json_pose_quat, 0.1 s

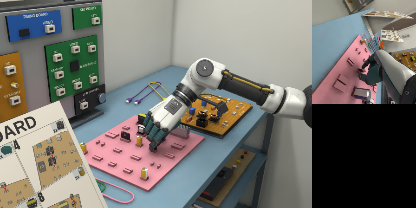R 564 -179 31, 41 -6 -91, 32 94 8, 7, tips 15 31 124, 16 63 126, 6 43 74, -10 40 66, -21 39 60. Base. Camera 420 589 489, 17 -90 -40, -98 -20 3
{"arm": {"position": [0.564, -0.179, 0.031], "rotation": [0.211, 0.167, 0.963, 0.007], "gripper": 0.007, "thumb": [0.015, 0.031, 0.124], "index": [0.016, 0.063, 0.126], "middle": [0.006, 0.043, 0.074], "ring": [-0.010, 0.040, 0.066], "little": [-0.021, 0.039, 0.060]}, "base": [0.000, 0.000, 0.000]}

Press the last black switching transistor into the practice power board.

{"arm": {"position": [0.564, -0.180, 0.031], "gripper": 0.000, "thumb": [0.015, 0.036, 0.124], "index": [0.017, 0.057, 0.126]}}
